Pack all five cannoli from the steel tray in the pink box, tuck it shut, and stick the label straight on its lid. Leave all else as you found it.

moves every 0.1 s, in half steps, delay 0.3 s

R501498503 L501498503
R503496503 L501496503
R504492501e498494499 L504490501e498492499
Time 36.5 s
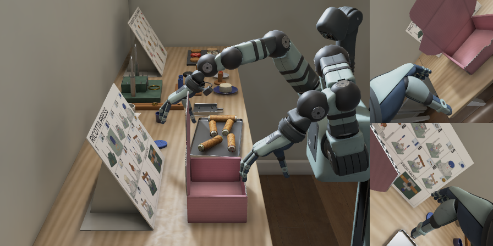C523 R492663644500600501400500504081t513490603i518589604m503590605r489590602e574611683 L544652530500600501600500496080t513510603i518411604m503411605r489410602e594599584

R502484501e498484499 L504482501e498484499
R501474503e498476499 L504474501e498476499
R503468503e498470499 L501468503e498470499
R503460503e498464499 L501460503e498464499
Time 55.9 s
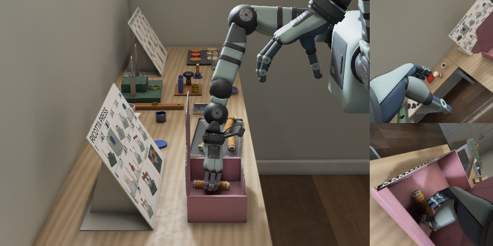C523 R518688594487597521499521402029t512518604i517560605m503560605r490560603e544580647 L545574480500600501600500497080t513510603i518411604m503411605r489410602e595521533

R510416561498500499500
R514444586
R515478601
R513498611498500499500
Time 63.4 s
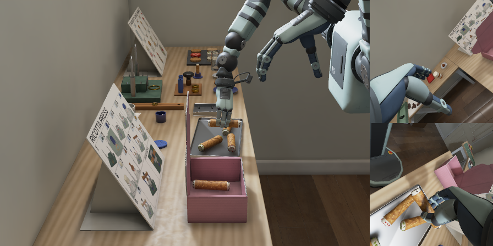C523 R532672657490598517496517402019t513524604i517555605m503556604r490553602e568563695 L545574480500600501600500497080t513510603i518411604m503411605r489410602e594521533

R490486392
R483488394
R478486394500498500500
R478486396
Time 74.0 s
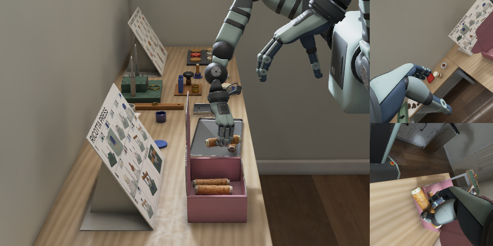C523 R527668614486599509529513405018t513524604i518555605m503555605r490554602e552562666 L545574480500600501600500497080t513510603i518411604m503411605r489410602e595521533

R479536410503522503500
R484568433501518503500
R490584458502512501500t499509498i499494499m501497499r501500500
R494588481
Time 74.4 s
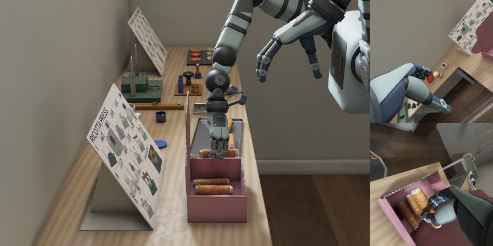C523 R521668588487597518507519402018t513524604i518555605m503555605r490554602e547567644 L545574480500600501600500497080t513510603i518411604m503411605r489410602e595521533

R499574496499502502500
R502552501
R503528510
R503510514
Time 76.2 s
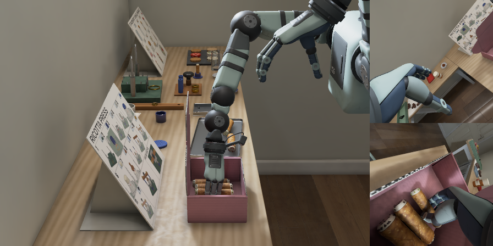C523 R518692582488597521499521402018t512524604i517555605m504555605r490554602e544586635 L545574480500600501600500497080t513510603i518411604m503411605r489410602e595521533

Rt500500499i500501500m500501500r500502500
Rt500499500i500501500m500501500r500502500
Rt500496500i500504500m500505500r500504500
Rt500496500i500505500
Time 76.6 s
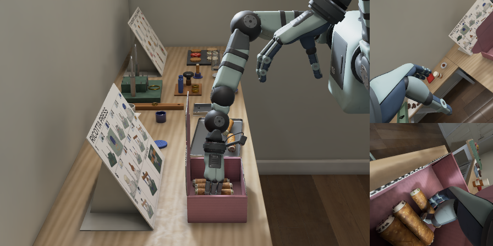C523 R518692582488597521499521402022t512522604i517557605m504557606r490556602e544586635 L545574480500600501600500497080t513510603i518411604m503411605r489410602e595521533

Rt500496500i500503500
Rt500497500i499500500m500500499
R503484503t500497500i500499500m500499500e500492506
R503454503e501470515
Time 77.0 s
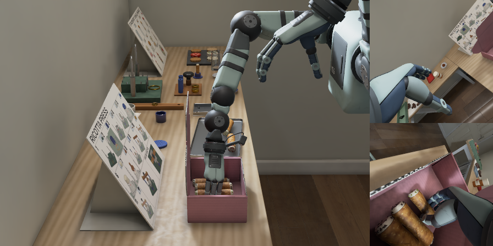C523 R518692582488597521499521402030t512519604i517561605m504562606r490560602e544586635 L545574480500600501600500497080t513510603i518411604m503411605r489410602e595521533

R503424510500504500500t501496500i501503500m500503500r500504500
R506408519500510500500t501494500i500507500m500507500r500508500
R507408534498518499500r499507500
R509418552496526501500i500504500
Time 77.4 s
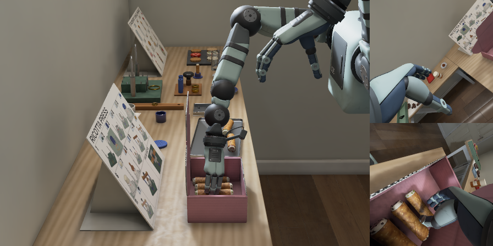C523 R518683582488597521498520402033t512516604i517561606m504561606r490561602e544578639 L545574480500600501600500497080t513510603i518411604m503411605r489410602e595521533

R510442565497532501500
R512470568498534499500r500501500
R510490572496536499500
R510498574496536501500
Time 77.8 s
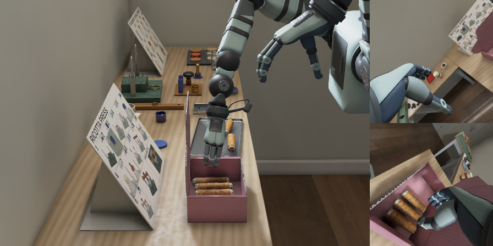C523 R520666592491597521480518404044t513511604i517567606m504567605r489567602e549563650 L546574480500600501600500497080t513510603i518411604m503411605r489410602e595521533

R512500574497536501500
R513500577497536501500e516496557
R515500578497536501500e519498560
R514500584499536502500e523498561
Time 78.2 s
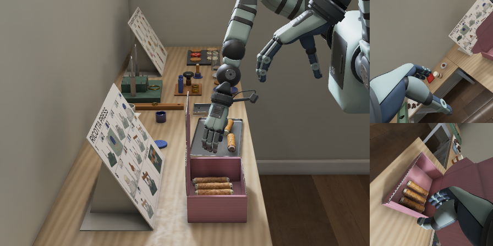C523 R522665608497598520454516413044t513511604i517568606m504568605r490568602e552559663 L545574480500600501600500497080t513510603i518411604m503411605r489410602e594521533

R514498586499536502500
R515500588497536501500
R516500591497536503500
R517500595499536504500
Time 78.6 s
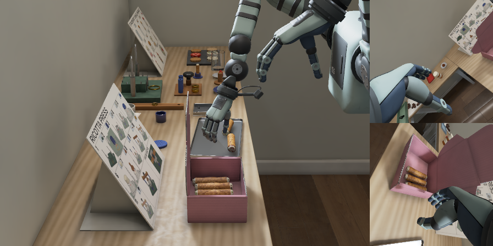C523 R525665625501598519432514428044t513511604i517568606m504568605r490568602e557559676 L545574480500600501600500497080t513510603i518411604m503411605r489410602e595521533

R516500597499534502500
R518500598499536502500
R518502598499536504500
R519506596499536504500e560518564
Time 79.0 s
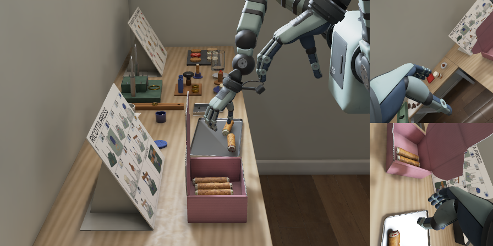C523 R529665646504599516415511449044t513511604i517568606m504568605r490568602e567559691 L545574480500600501600500497080t513510603i518411604m503411605r489410602e595521533

R519508596499536504500
R517510593501534504500
R517512593501536504500
R516514591502536507500
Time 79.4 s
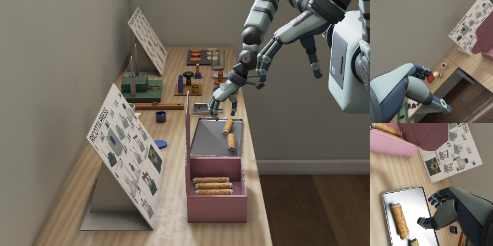C523 R532666666505599513404508474044t513511604i517568606m504568605r490568602e580562705 L545574480500600501600500497080t513510603i518411604m503411605r489410602e595521533

R517518589502534507500e557534537
R519524588502534507500
R517534576502530507500
R512546562502524505500
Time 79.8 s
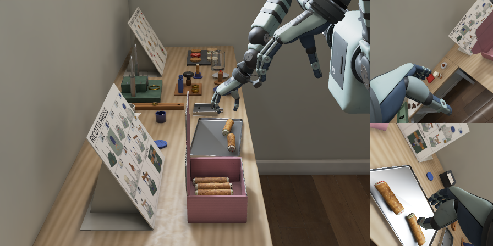C523 R535670686504599512400504501044t513511604i517568606m504568605r490568602e594569714 L545574480500600501600500497080t513510603i518411604m503411605r489410602e594521533

R509542539501516503500
R505520515
hold
hold
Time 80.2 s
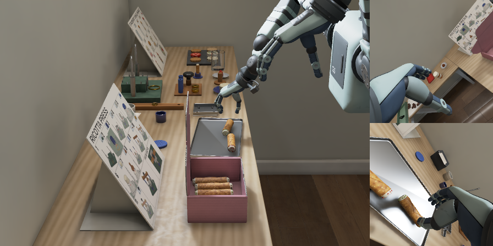C523 R538679699503599512402501520044t513511604i517568606m504568605r490568602e599577718 L545574480500600501600500497080t513510603i518411604m503411605r489410602e594521533

hold
hold
hold
R501498498
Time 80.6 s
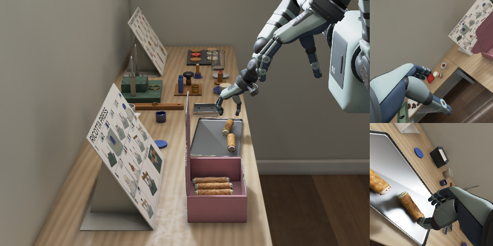C523 R538679700503599512402500520044t513511604i517568606m504568605r490568602e599577718 L545574480500600501600500497080t513510603i518411604m503411605r489410602e594521533

hold
hold
hold
R503526499
R503552499
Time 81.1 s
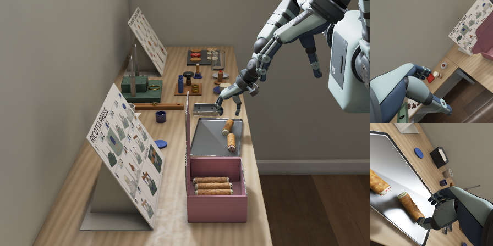C523 R538679700503599512402500520044t513511604i517568606m504568605r490568602e599577718 L545574480500600501600500497080t513510603i518411604m503411605r489410602e594521533

R503554499e482544502
R501540498 Le498502499
R503530499e479516494
R503522499e479508494
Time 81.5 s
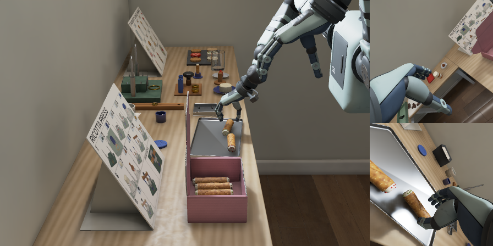C523 R538687699503599512402501520044t513511604i517568606m504568605r490568602e596584719 L545574480500600501600500497080t513510603i518411604m503411605r489410602e594520533

Re487504495 Le500498500
R503502499
hold
Rt500502500i500498500m500498500r500498500
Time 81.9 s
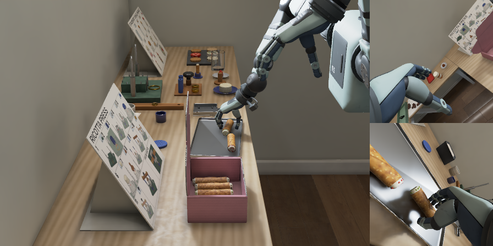C523 R538693700503599512402500520044t513511604i517568606m504568605r490568602e593587718 L545574480500600501600500497080t513510603i518411604m503411605r489410602e594521533

Rt500505500i500495500m500494500r500495500
Rt500509500i500491500m500491500r500492500
Rt500511500i500490500m500490500r500490500
Rt500511500i500492500m500492500r500489500
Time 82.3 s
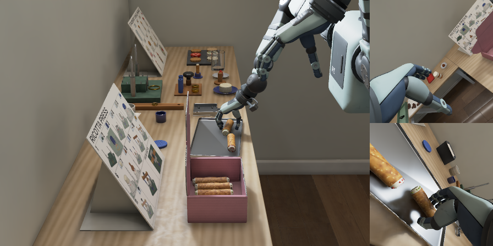C523 R538693699503599512402500520040t513513604i517566606m504565605r490566602e593587718 L545574480500600501600500497080t513510603i518411604m503411605r489410602e594521533

Rt500508500i500494500m500494500r500495500
Rt500500499i500498499m500499499r500495500
Rt500504498i500496498m500499498r500499500
Rt501509497i500494498m500498498r500499500
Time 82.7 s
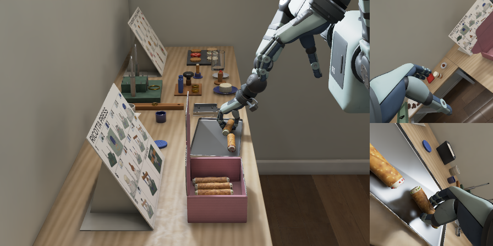C523 R538693699503599512402500520023t513521605i517557606m504556606r489555602e593587718 L545574480500600501600500497080t513510603i518411604m503411605r489410602e594521533

Rt501511497r500499500
Rm500498500r500498499
Rt500509498i500494499m500497500
hold
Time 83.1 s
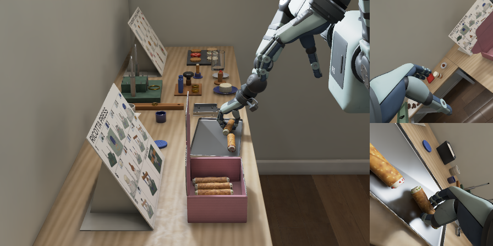C523 R538693700503599512402500520021t513522604i518555605m504556605r489554603e593587718 L545574480500600501600500497080t513510603i518411604m503411605r489410602e594521533

Ri500493498m500497499
Rt500509498m500497499
R501494498
R501478496499498502500
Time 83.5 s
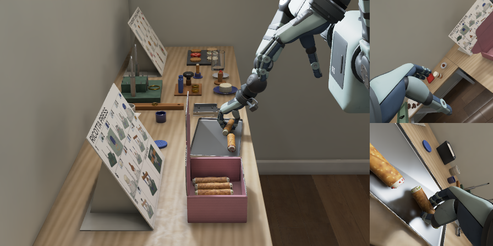C523 R538693700503599512402500520019t513523603i518555605m504555605r489553602e592587718 L545574480500600501600500497080t513510603i518411604m503411605r489410602e594521533

R502460490500496500500
R500444470501488498500
R497434450499478497500
R495442432499470496500
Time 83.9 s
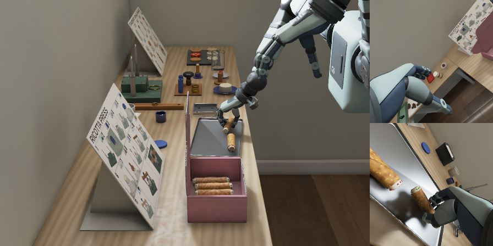C523 R537689698502599512402500519018t513523604i518554605m504554605r489553602e596585719 L545574480500600501600500497080t513510603i518411604m503411605r489410602e594521533

R492458423499466496500
R490468416499464496500
R491472414500462494500
R493476413499462496500
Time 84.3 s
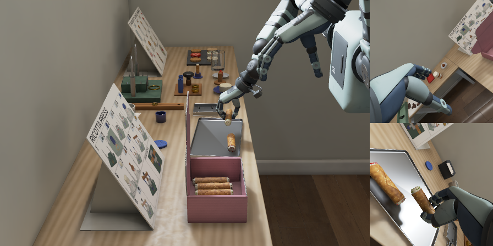C523 R536677685502599512400502498018t513523604i518554605m504554605r489553602e594577717 L546574480500600501600500497080t513510603i518411604m503411605r489410602e594521533

R494478411499464496500e446476466
R495480409499464496500e441476457
R495482407501464496500e436474447
R497484403501464496500 L503500499
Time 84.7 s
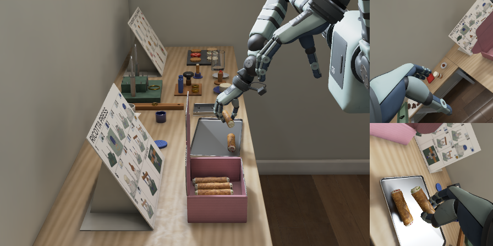C523 R534671666502599513405506469018t513523604i518554605m504554605r489553602e582570710 L545574480500600501600500497080t513510603i518411604m503411605r489410602e594521533

R497486401501464496500
R499488397501464498500
R499490396501464498500
R497492395501464496500
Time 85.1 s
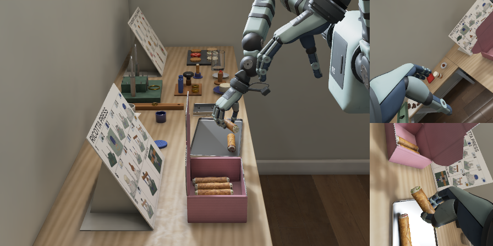C523 R533668646502599515417510445018t513523604i518554605m504554605r489553602e568564697 L545574480500600501600500497080t513510603i518411604m503411605r489410602e594521533

R495492396503464497500
R492492397503462499500e460500422
R488492402503464499500
R485494405503464499500
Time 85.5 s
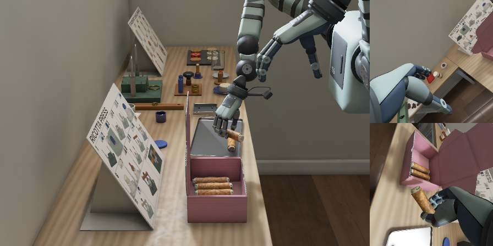C523 R532667623499599517436513424018t513523604i518554605m504554605r489553602e556561678 L545574480500600501600500497080t513510603i518411604m503411605r489410602e594521533

R483494407503464499500
R480492408503464499500
R477494409504464499500
R474502412504464501500
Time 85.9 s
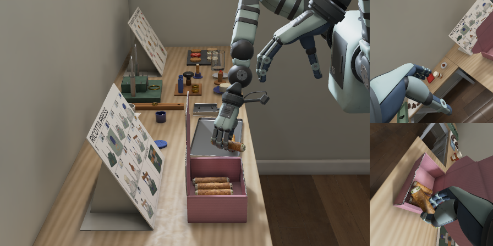C523 R528666602496598519460516410018t513523604i518554605m504554605r489553602e550562661 L545574480500600501600500497080t513510603i518411604m503411605r489410602e594521533

R475514417504466501500
R477544428504470501500
R482572445502476501500e484580437
R487586466500484500500e487588455
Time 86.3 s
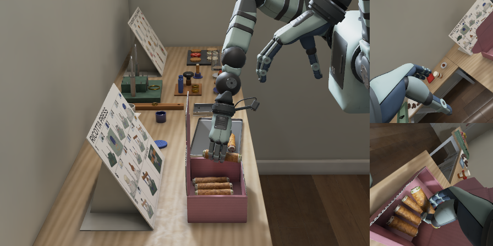C523 R522667582491597521485519403018t513523604i518554605m504554605r489553602e547566643 L545574480500600501600500497080t513510603i518411604m503411605r489410602e594521533

R493584485499492502500e493578468
R499568496499496502500e497562480
R504550501
R504526508
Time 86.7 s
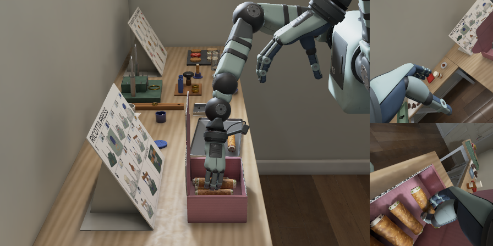C523 R518685573488597521498521402018t513523604i518554605m504554605r489553602e545583632 L545574480500600501600500497080t513510603i518411604m503411605r489410602e595521533

R502510513
R500502511
R502500507
hold
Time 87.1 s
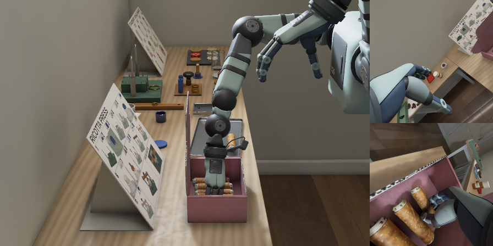C523 R518692574488597521499521402018t513523604i518554605m504554605r489553602e545589631 L545574480500600501600500497080t513510603i518411604m503411605r489410602e595521533

hold
hold
hold
R503498503
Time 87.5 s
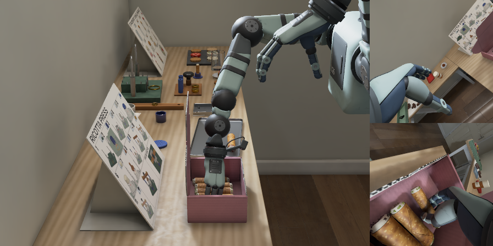C523 R518692574488597521499521402018t513523604i518554605m504554605r489553602e545589631 L545574480500600501600500497080t513510603i518411604m503411605r489410602e595521533

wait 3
Rt500505499i500497499m500499500
Rt500499500i500499500m500499500r500499500
Ri500501500m500501500r500501500
hold
Rt500500499i500501500m500502500r500502500
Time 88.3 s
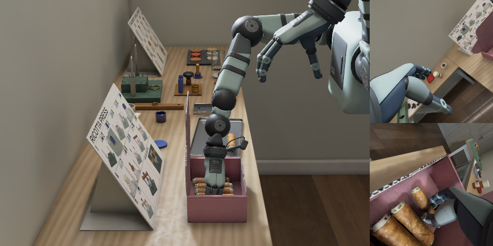C523 R518692575488597521499521402019t513522604i518554605m504554605r489553602e544589632 L545574480500600501600500497080t513510603i518411604m503411605r489410602e595521533

Rt500499500i500501500r500502500
Rt500497500i500503500m500503500r500503500
Ri500503500
hold
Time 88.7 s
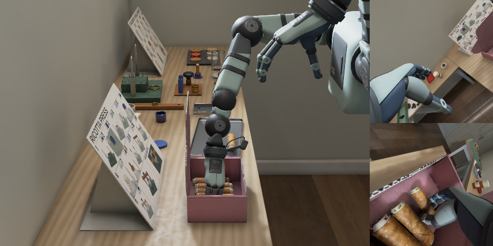C523 R518692575488597521499521402022t513521603i518556605m504556605r489555602e544589632 L545574480500600501600500497080t513510603i518411604m503411605r489410602e595521533

Ri500500499
R503484503i500499500
R502456505
R503428510500504500500i500501500m500501500r500502500
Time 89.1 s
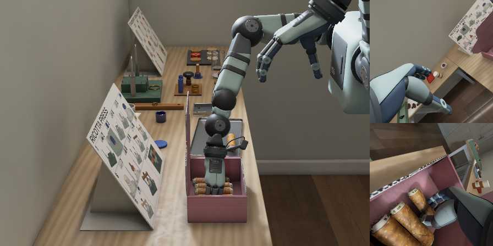C523 R518692574488597521499521402027t513519604i518559605m504558605r489557602e544589632 L545574480500600501600500497080t513510603i518411604m503411605r489410602e595521533

R507408517500510500500t500500501m500502500r500503500
R511406529497518501500t500497501i500505500m500505500r500506500
R513418545497526501500t500493500i500508500m500508500r500509500e511434553
R515442554498532499500t500494500e511450559
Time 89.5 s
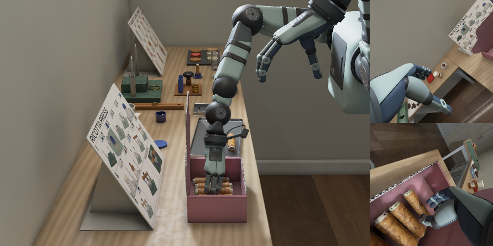C523 R519678576488597521495520402028t513518604i518559605m504559605r489559602e545576635 L545574480500600501600500497080t513510603i518411604m503411605r489410602e595521533

R515468559498534499500i500505500
R516486561497534501500t500498500
R516496561497534501500
R514500562497536501500
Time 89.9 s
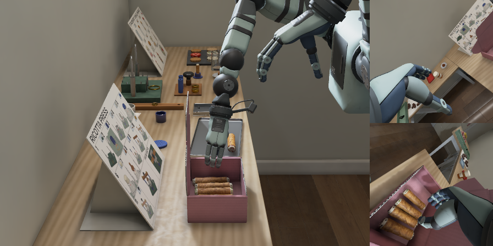C523 R522665587492597521473518405042t513512604i518567605m504567605r489567602e548564648 L545574480500600501600500497080t513510603i518411604m503411605r489410602e594521533

R512502566497536501500
R510502567497534501500
R506504572499534502500
R503506575499536502500
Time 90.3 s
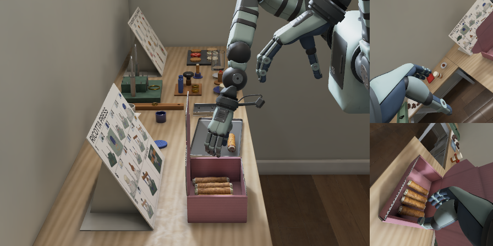C523 R525665600497598520449516416044t513511604i518568605m504567605r489568602e550561658 L545574480500600501600500497080t513510603i518411604m503411605r489410602e594521533

R498506578497536501500e511506551
R491508584498534499500e514510556
R484512592498534499500e516512557
R481514595499534502500e518512555
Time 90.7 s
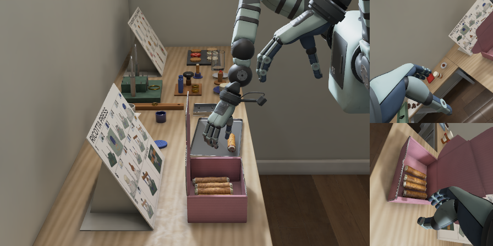C523 R525666616501598519428514432044t513511604i518568605m504567605r489568602e553561668 L545574480500600501600500497080t513510603i518411604m503411605r489410602e594521533

R484514598499534502500e522514557
R494512593497534501500e526514558
R507510587496536505500
R524510576497534508500
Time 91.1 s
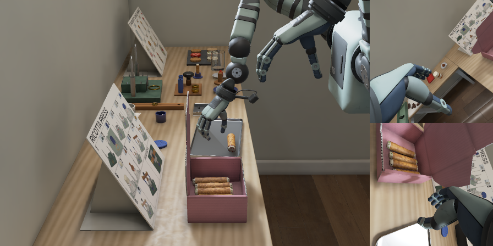C523 R521669636506598517413513453044t513511604i518568605m504567605r489568602e557563681 L545574480500600501600500497080t513510603i518411604m503411605r489410602e595521533

R535508568499532508500
R546506561498532510500
R556508556500532511500
R555520547500530511500
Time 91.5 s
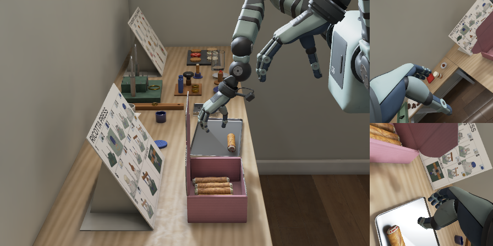C523 R525671653505599513403508477044t513511604i518568605m504567605r489568602e564566693 L545574480500600501600500497080t513510603i518411604m503411605r489410602e594521533

R544538537501524509500
R529540525501514504500e505544521
R513520511e504526512
Re501508503
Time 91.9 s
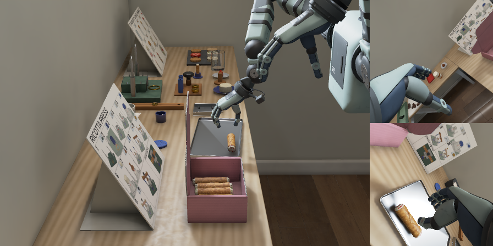C523 R536676664500599512400501499044t513511604i518568605m504567605r489568602e569571700 L546574480500600501600500497080t513510603i518411604m503411605r489410602e594521533

hold
hold
hold
hold
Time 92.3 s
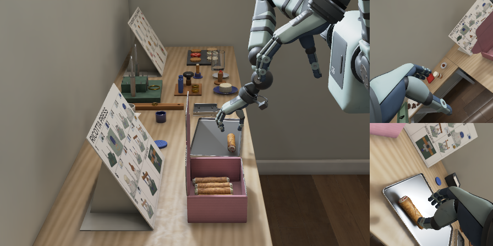C523 R537679665500599512400500501044t513511604i518568605m504567605r489568602e570574702 L545574480500600501600500497080t513510603i518411604m503411605r489410602e594521533

R501500498
hold
R501500498
hold
hold
